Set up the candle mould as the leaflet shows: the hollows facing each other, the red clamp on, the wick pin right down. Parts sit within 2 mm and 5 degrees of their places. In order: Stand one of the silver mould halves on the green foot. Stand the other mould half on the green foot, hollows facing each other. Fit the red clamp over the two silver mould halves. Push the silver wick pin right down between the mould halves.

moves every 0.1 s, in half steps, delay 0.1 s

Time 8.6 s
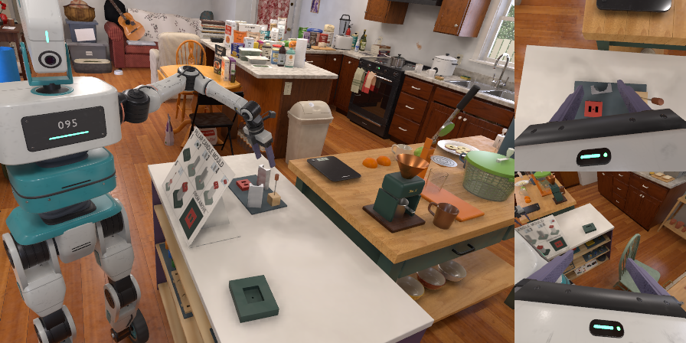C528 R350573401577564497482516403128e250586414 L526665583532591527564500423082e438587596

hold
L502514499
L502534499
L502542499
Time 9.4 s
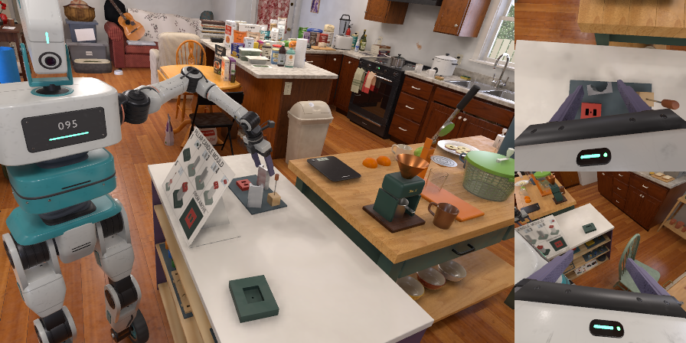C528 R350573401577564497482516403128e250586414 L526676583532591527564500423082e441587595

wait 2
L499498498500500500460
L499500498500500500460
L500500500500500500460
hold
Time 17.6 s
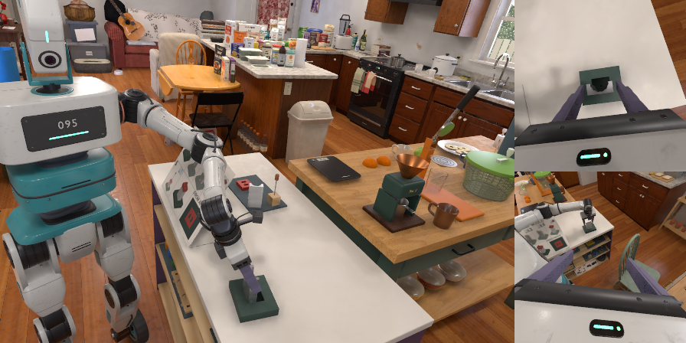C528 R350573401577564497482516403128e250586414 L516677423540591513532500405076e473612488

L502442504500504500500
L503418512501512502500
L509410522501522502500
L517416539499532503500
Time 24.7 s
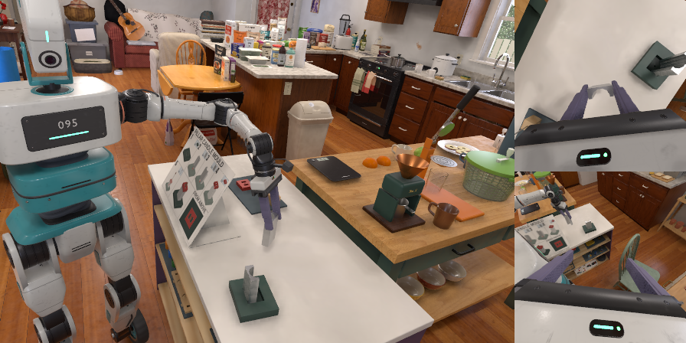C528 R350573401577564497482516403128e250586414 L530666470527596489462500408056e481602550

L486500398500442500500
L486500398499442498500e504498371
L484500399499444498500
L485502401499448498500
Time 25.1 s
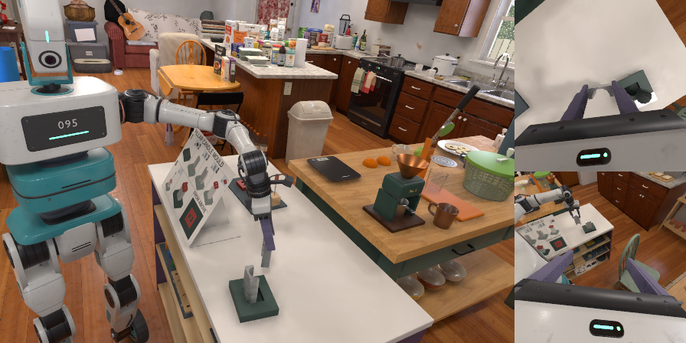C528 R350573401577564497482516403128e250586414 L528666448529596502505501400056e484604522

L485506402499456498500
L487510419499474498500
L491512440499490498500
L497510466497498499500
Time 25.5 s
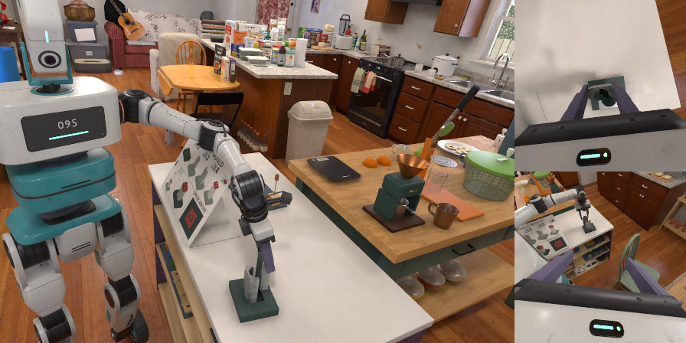C528 R350573400577564497482516403128e250586414 L524668429527596510532501405056e477603493

L499506485
hold
L500502500
hold
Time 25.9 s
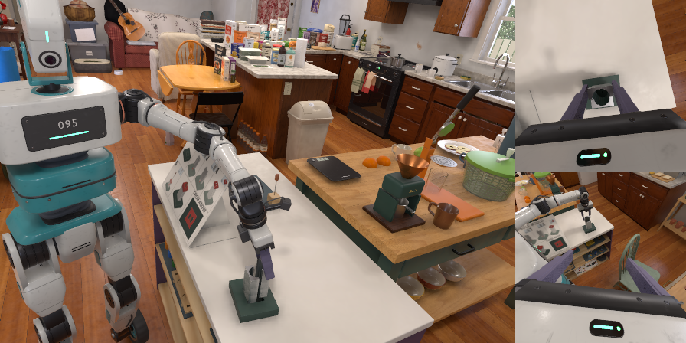C528 R350573401577564497482516403128e250586414 L524669426527596509532500405056e475604488

hold
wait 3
L495502498
L492506497
L493510499
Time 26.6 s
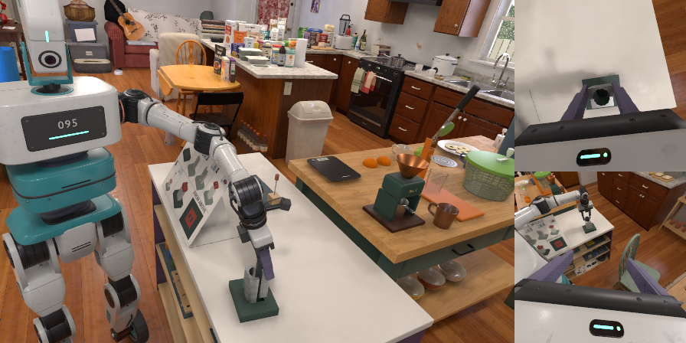C528 R350573401577564497482516403128e250586414 L524670426527596509532500405056e475604488

L496512500
L498514501
L500516500
L499520498
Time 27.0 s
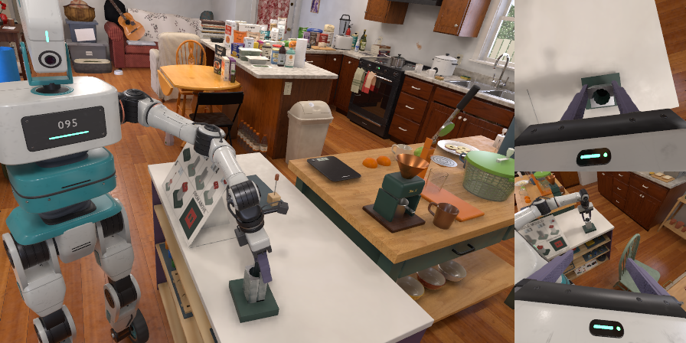C528 R350573401577564497482516403128e250586414 L523672426527596509532500405056e475605489

L500522500
L500514500
hold
hold
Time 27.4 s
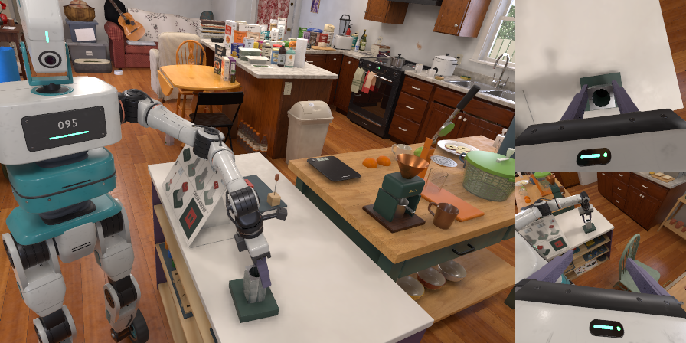C528 R350573401577564497482516403128e250586414 L523676426527596509532500405056e474607488

hold
L500504500500500500520
hold
hold
hold
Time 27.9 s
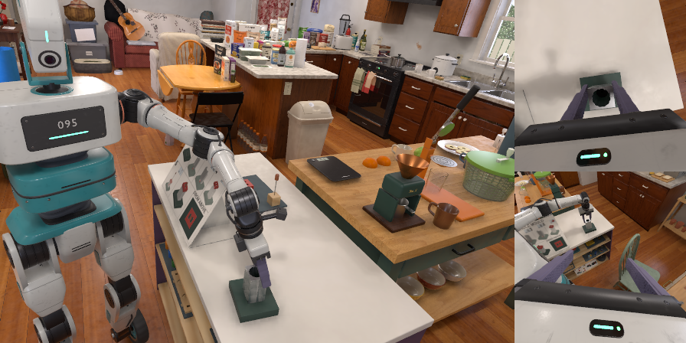C528 R350573401577564497482516403128e250586414 L523676425528596509532500405056e474607488

hold
hold
L500498500
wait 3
L501472502
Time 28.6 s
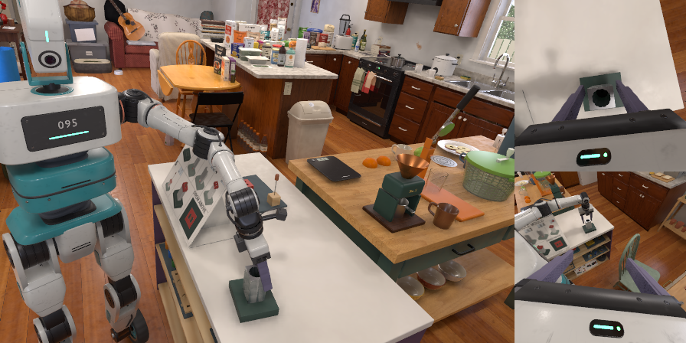C528 R350573401577564497482516403128e250586414 L523677426528596509532500405076e474607488

L501442506
L504428518
L508430534500498500500
L513442558
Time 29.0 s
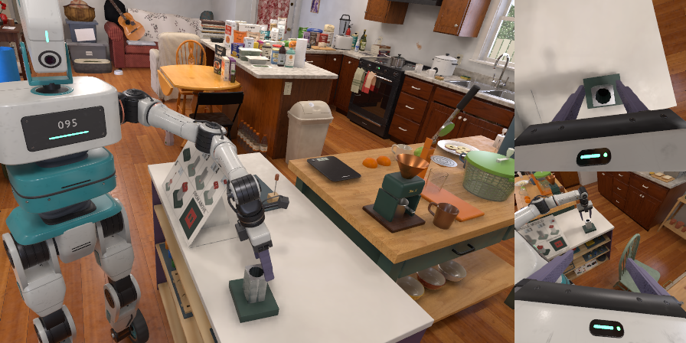C528 R350573401577564497482516403128e250586414 L523667427528596509532500405076e476603491

L519460580502498499503
L523482596501496497500
L524500604501494497500
L523516607502496499500
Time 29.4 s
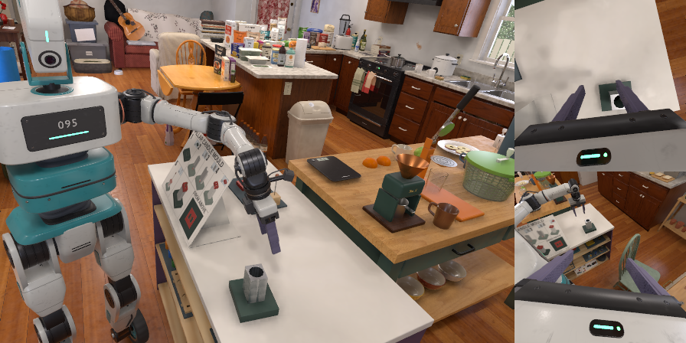C528 R350573401577564497482516403128e250586414 L527657443529595510534499406076e483600508

L521522606502496499500
L516524606502496499500
L511524608502496499503
L504524607502496499500
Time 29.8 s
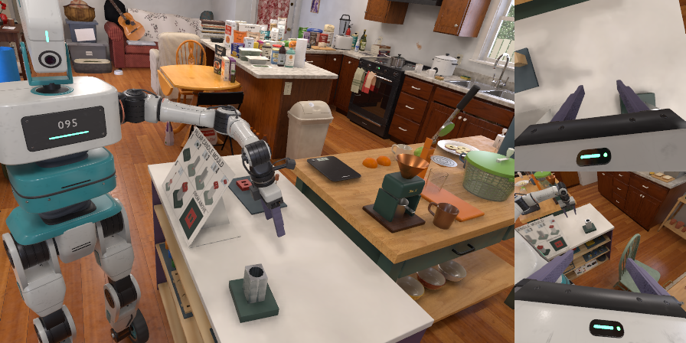C528 R350573401577564497483516403128e250586414 L531661467531595511536499407079e485602530

L497522608502496499500
L493522608504494498500
L488522606
L483520606502496499500
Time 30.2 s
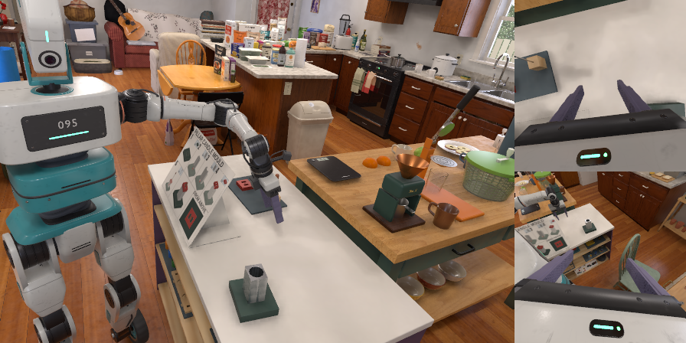C528 R350573401577564497483516403128e250586414 L531666491532594513539500408082e481603551

L480520605502496499503
L476520605501496497500
L473518604501496497504
L472518605502496499500
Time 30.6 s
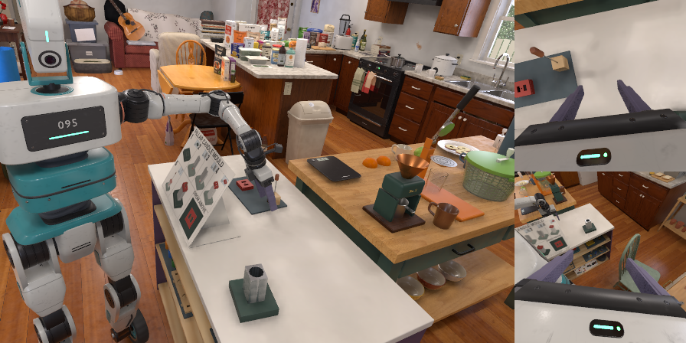C528 R350573401577564497482516403128e250586414 L526671517534593515542499409082e467598575

L469518604502496499506
L468518603502494499500e433476564
L468518603e428478558
L466518604502496499500
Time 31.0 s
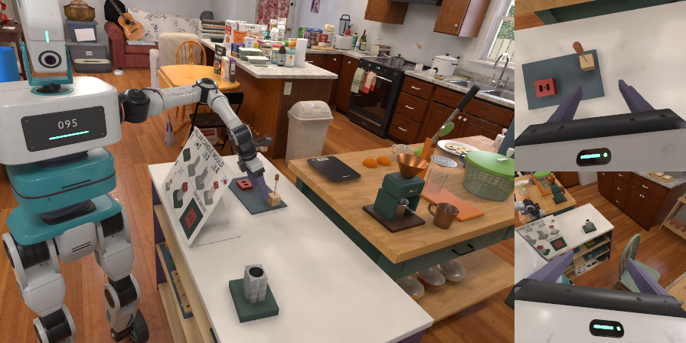C528 R350573401577564497482516403128e250586414 L520675537534592517545500411088e457594586

L464518604502496499500
L465520602501496497500
L467522601501496497500
L469524595e437480522
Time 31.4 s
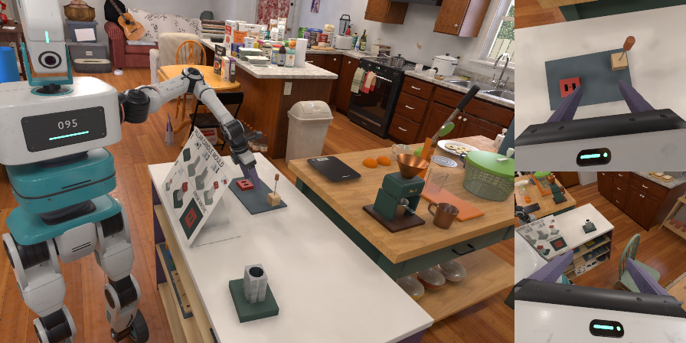C528 R350573401577564497482516403128e250586414 L513679559535592518547499412088e440587596

L472524587502498499500e446486518
L480522563e465492510
L487520537
L495512516
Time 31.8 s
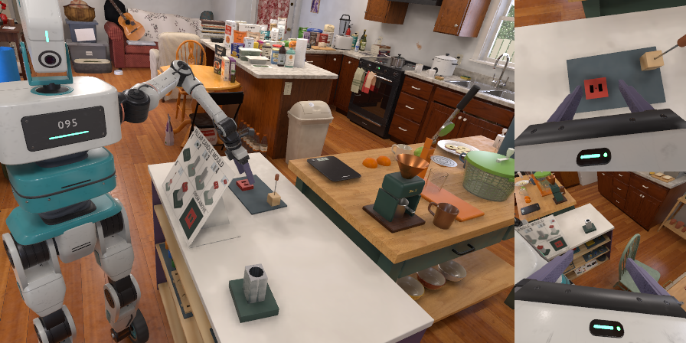C528 R350573401577564497482516403128e250586414 L507684577536591519549499413088e429583599

hold
hold
hold
L498520501
L498538501
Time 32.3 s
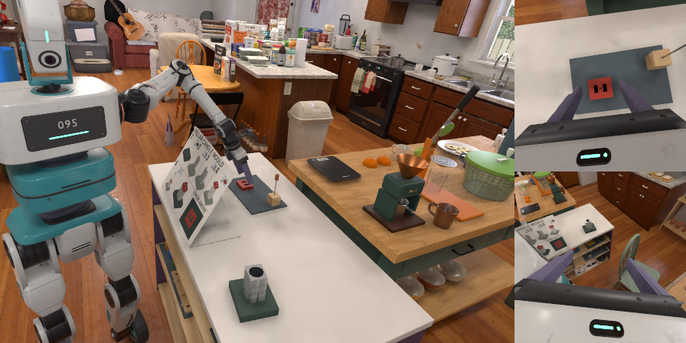C528 R350573401577564497482516403128e250586414 L506685580536591520549500413088e428583600

L500542500
L500536500
L500520500
L500506500
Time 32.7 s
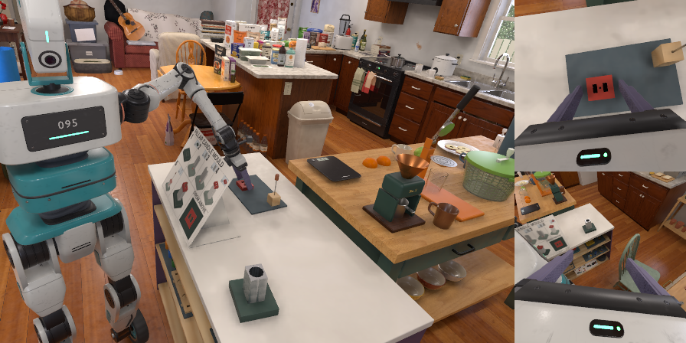C528 R350573401577564497482516403128e250586414 L506694580536591520549500413088e432586599

hold
L498500501500502500460
L500500500500502500460
L500500500500500500460
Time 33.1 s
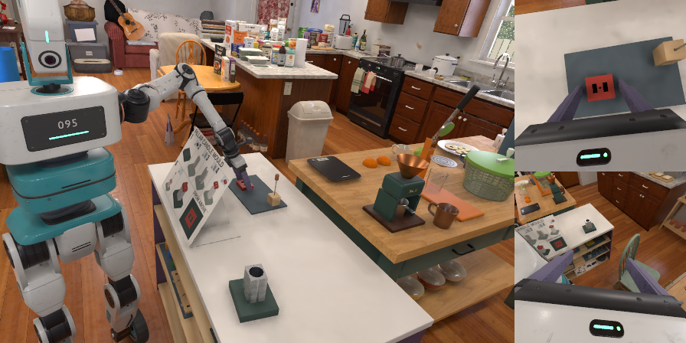C528 R350573401577564497482516403128e250586414 L506694580536591520548500412088e432586599

hold
L500500500500500500460
L500500500500500500490
L500500500500500500490
L500500500500500500490
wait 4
L502492495
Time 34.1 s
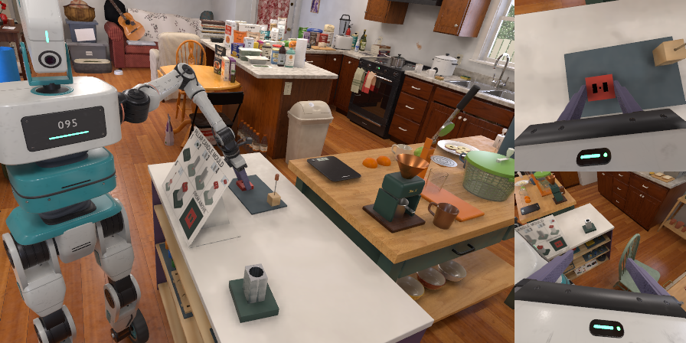C528 R350573401577564497482516403128e250586414 L506694580536591520548500412063e432586599

L505484487
L513482467
L522482445
L532476424
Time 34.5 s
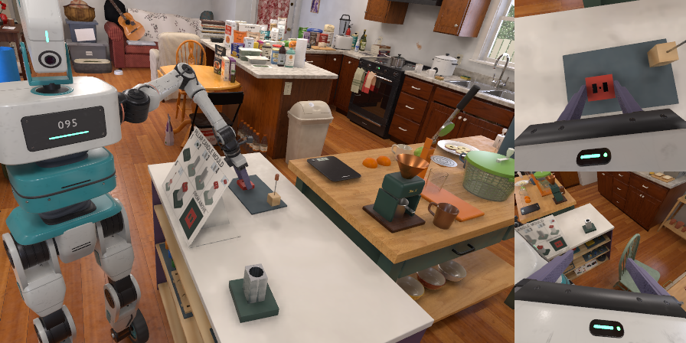C528 R350573401577564497482516403128e250586414 L507692576536591519548500412063e433586598

L536472411500502500500
L537472404500504500500
L537472404500504500500
L540472405500504500500
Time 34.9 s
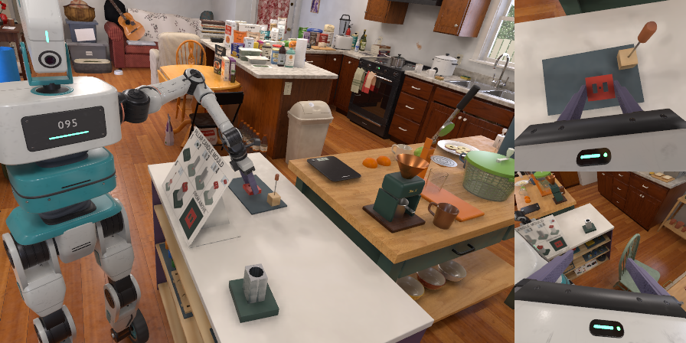C528 R350573401577564497482516403128e250586414 L514686558536591519547500412063e445590594

L540472405500504500500
L538472405500504500500
L537470404499504498500
L536472405499504498500
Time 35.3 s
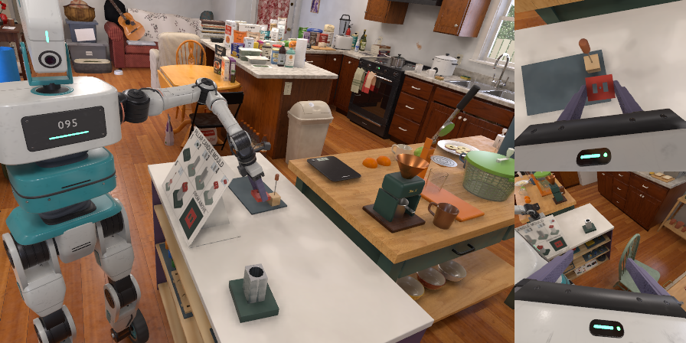C528 R350573401577564497482516403128e250586414 L523680537536591518544500410063e459595584

L533472404499504498500
L529474401499504498500
L525474401500504500500e553510423
L521476398500504500500
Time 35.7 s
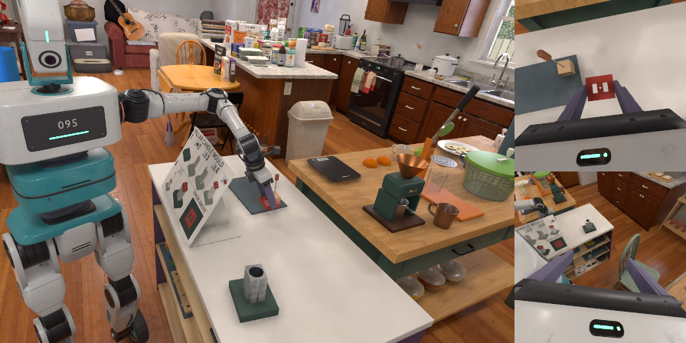C528 R350573401577564497482516403128e250586414 L531673513537591517541500409063e474600566

L519474397499504498500
L510480397499504498500
L505480397499506498500
L502480394
